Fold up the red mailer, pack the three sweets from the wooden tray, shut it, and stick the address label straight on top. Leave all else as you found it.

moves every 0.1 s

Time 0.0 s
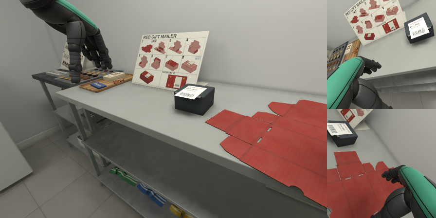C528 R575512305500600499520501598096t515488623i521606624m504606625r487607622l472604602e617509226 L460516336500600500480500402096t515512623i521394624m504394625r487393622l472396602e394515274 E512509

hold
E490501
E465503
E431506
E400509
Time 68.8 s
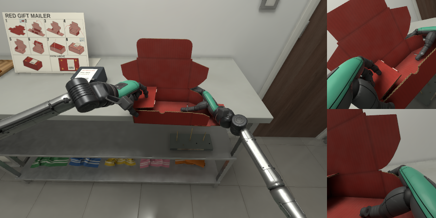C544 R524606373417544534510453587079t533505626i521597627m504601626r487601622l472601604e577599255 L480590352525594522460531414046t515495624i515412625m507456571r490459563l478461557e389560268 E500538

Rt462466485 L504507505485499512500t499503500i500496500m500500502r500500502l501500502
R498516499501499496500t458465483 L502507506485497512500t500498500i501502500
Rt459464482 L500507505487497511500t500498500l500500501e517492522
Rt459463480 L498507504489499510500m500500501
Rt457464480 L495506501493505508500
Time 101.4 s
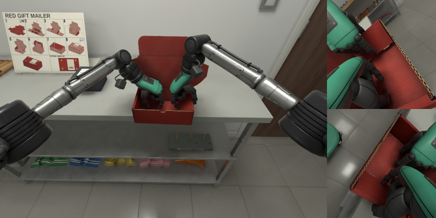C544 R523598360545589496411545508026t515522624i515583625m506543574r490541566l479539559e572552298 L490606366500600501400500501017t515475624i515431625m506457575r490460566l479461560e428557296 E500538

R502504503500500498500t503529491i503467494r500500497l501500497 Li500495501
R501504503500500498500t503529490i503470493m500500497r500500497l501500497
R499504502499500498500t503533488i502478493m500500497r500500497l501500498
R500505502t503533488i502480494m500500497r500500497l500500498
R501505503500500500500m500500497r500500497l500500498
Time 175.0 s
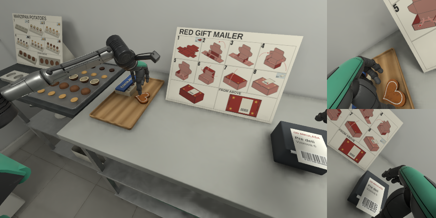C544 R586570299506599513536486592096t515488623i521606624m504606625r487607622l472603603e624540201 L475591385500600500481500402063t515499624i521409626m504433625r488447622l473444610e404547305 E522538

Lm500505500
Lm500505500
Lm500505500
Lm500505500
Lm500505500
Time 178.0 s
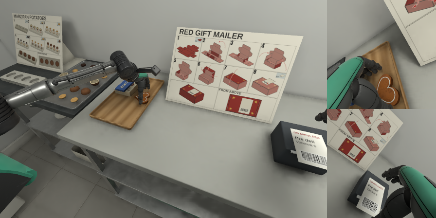C544 R586571299506599513536486592096t515488623i521606624m504606625r487607622l472603603e624540201 L475603385500600501481501402093t515507625i521399626m504399625r487399621l473403606e404551304 E522538

L500512500
L500511500
L499509500
hold
hold
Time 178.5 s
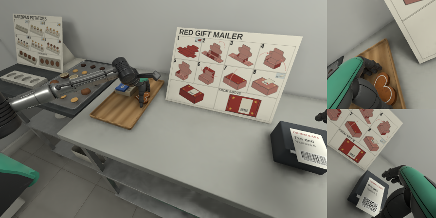C544 R586570299506599513536486592096t515488623i521606624m504606625r487607622l472603603e624541201 L475607385501600502482503402093t515508624i521399626m504399625r487398621l472400605e404552304 E522538

hold
Lm500499501
hold
hold
hold
Lm500498500
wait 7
Lm500497501
Lt501499500
hold
Lm500497500
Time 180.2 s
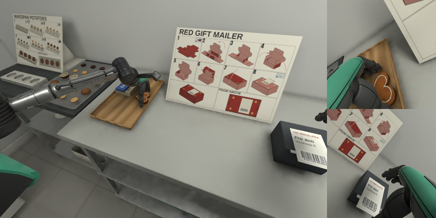C544 R586570299506599513536486592096t515488623i521606624m504606625r487607622l472603603e624541201 L475606385501600503482503402093t515507624i521399626m504399626r487398621l472400605e404552304 E522538

hold
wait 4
Lt500498500i500499500r500501500l500501500
L500506500t500494500i500504500m500504500r500506500l500504502
Li500503500l500505502
Lt500492501i500501499m500505500r500506500l500505502
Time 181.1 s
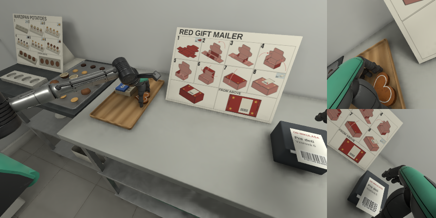C544 R586570299506599513536486592096t515488623i521606624m504606625r487607622l472603603e624541201 L475607385501600502482502402089t515506624i520404627m504400625r487404621l472406607e404552304 E522538

Lt500491501m500505500r500506500l500503501
L499506500m500506500r500506500l500505502
Li501494498m500506500r500506500l500508501
Lt501492501i501492498m500506501r500506500
Lt500492501m500506501r500506500l500504500
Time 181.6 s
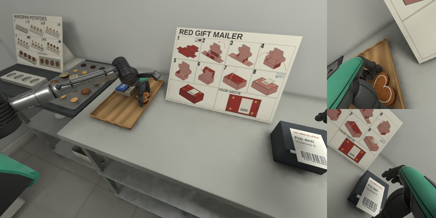C544 R586570299506599513536486592096t515488623i521606624m504606625r487607622l472603603e624541201 L475606385501600502482502402087t515504624i521400626m504404625r487413621l472416609e404552305 E522538

Lt500492501r500506500l500504500
Lr500505500l500505500
Lr500505500
Lt501492501m500505500r500505500l500504500
Lt501497501r500505500l500505500
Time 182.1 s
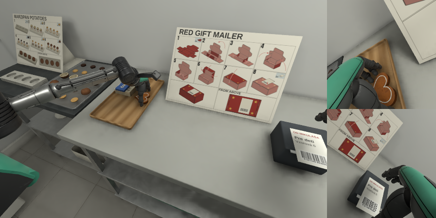C544 R586570299506599513536486592096t515488623i521606624m504606625r487607622l472603603e624541201 L475606385501600502482502402087t515503624i521397625m504407625r487422621l472422609e404552305 E522538

Lm500505500r500505500l500505500
Lm500505501r500505500l500505500
Lt500498501m500505501r500505500l500505500
Lr500504500l500505500
Lt500499500m500505500r500504500l500505500
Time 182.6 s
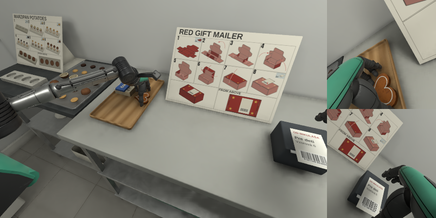C544 R586570299506599513536486592096t515488623i521606624m504606625r487607622l472603603e624541201 L475606386501600502482502402086t515504624i521397625m504409625r487429621l472431609e404552304 E522538

Lt501500500r500504500l500505500
Lm500505500r500504500l500505500
Lm500505500r500504500l500505500
Lr500505500l500506500
Lm500505500r500499500l500505500
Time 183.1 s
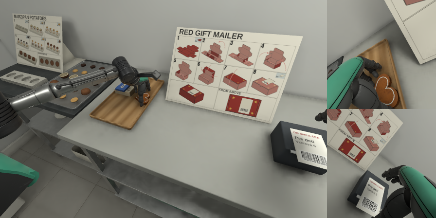C544 R586570299506599513536486592096t515488623i521606624m504606625r487607622l472603603e624540201 L475606386501600502482502402085t515504624i521397625m504413625r487435621l472439609e405552304 E522538

Lm500505500r500498500l501506500
Ll501506500
Lm500505501l500505500
Lm500505501
hold
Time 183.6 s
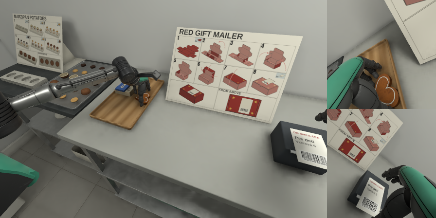C544 R586570299506599513536486592096t515488623i521606624m504606625r487607622l472603603e624540201 L475606386501600502482502402084t515504624i521397625m504415625r487433622l472446609e405552304 E522538

Lm500505500
hold
Lm500505500
Lm500505500
hold
hold
Lm500505500
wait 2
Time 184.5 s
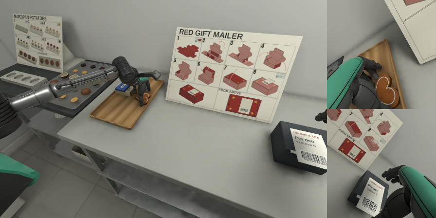C544 R586570299506599513536486592096t515488623i521606624m504606625r487607622l472603603e624540201 L475606386501600502482502402081t515505624i521397625m504420625r487433622l472447609e404552304 E522538

Lt500497500m501500500r500486501l498490502
Lt500490501i500504501m501502500r500481500l500465500
Lt500483502i499507502m500504500l501467499
Lt500479501i499509502m500506499l503480497
Lt501481501r500499500
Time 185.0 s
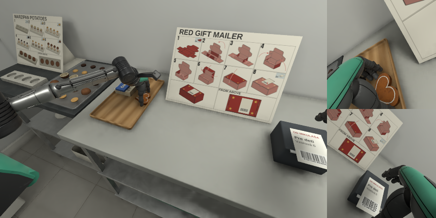C543 R586570299506599513536486592096t515488623i521606624m504606625r487607622l472603603e624541202 L475606385500600501482501402073t515500625i520405627m504420625r487414622l472412609e405552305 E522538

Lm501507499r500502500
Lt501483501m501508499
Lr500502500l500501500
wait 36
L500506501t501486500m500507499r500499500
L500504501t500494501m500503500
L500503500t500501500i500499500m500499500
L500501500r500499500l500499500
L500500500t500502500i500498500m500498500r500498500
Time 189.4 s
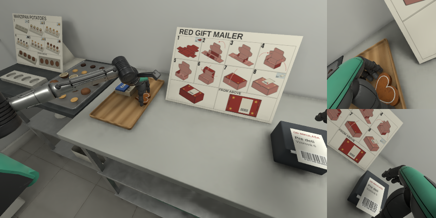C544 R586570299506599513536486592096t515488623i521606624m504606625r487607622l472603603e624540201 L475606385500600501482501402074t515501625i520405627m504419625r487416622l473413609e404552304 E522538

L500498500t500503500i500497499m500498500r500497500l500498500
L500497499500501500500t500505500i500496499m500495500r500495500l500495499
L500497499t500505500i500493498m500489500r500490500l500491497
L501498499500502500500t500502500i501491498m500485501r500488500l500490496
L502498499500502500500m500488500r500490500
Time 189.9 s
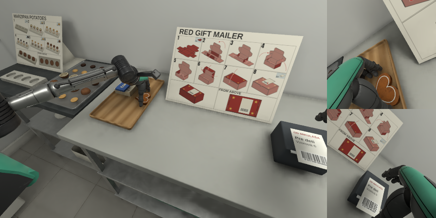C544 R586570299506599513536486592096t515488623i521606624m504606625r487607622l472603603e624540201 L475605385500600501480501402089t514507624i521399626m504407626r487404622l472403606e404552304 E522538

L502499498500502500500m500493500
L502500498499502500500i500501500
L502501498499502500500
L502502499500502500500i500503501
L501503499i500502500
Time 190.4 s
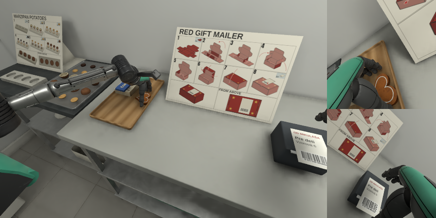C544 R586570299506599513536486592096t515488623i521606624m504606625r487607622l472603603e624540201 L476605384500600501476501403093t515507625i521398625m504400626r487399622l472400605e404552304 E522538

L500504500
hold
hold
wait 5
Li500502500m501501500l500501500
Lt501497500i500506500m500505500r500504500l500504502
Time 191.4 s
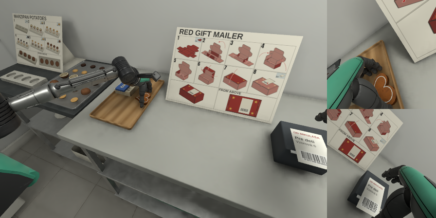C544 R586570299506599513536486592096t515488623i521606624m504606625r487607622l472603603e624540201 L476606384500600501476501403091t515507625i521401625m504400625r487399622l472401605e404552304 E522538

Ll500505502
Lt500497500i500505500m500505500r500504500l500505502
L500501499t500496500i500505500m500505500r500504500l500503501
Li500506500m500505500r500504500l500504502
Lt500496500i500505500m500506500r500504500l500509501
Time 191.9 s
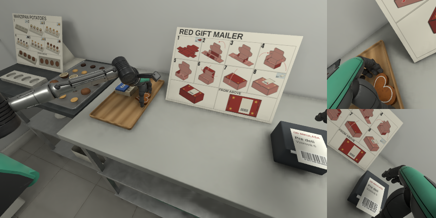C544 R586570299506599513536486592096t515488623i521606624m504606625r487607622l472603603e624540201 L476606384500600501476501403079t515502625i521410625m504405625r487406622l473408608e404552304 E522538

Lt500496500i500506500m500505500r500504500l500508501
Lt500496500i500506500m500505500r500504500l500505500
Lt500498500i500501500m500505500r500504500l500505500
Lt500501500m500505500r500505500l500505500
Lm500505500r500505500l500505500
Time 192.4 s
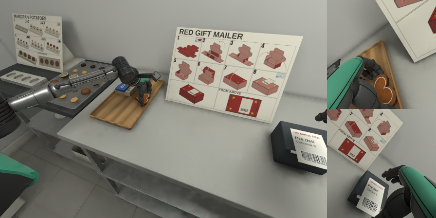C544 R586570299506599513536486592096t515488623i521606624m504606625r487607622l472603603e624540201 L476606384500600501476501403073t515501624i521414625m504412625r487412622l473420609e404552304 E522538

Lm500505500r500505500l500505500
Lt500499500m500505500r500505500l500505500
Li500501500m500500501r500504500l500501500
Lt500491501i500504500m500501500l500493500
Lt501484501i500508500m500502500
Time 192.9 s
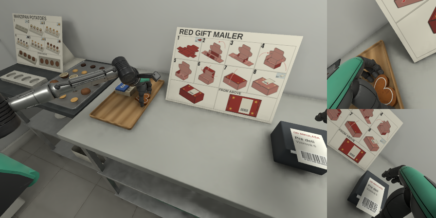C544 R586570299506599513536486592096t515488623i521606624m504606625r487607622l472603603e624540201 L476606384500600501476501403071t515501624i521415625m504415625r487419622l472423609e404552304 E522538

Lt501480501i500509500m500504500
Lt501482501m500505500
Lt500482500i499511499m500507499r500501500l500501500
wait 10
L499496500
L499491500e499493501
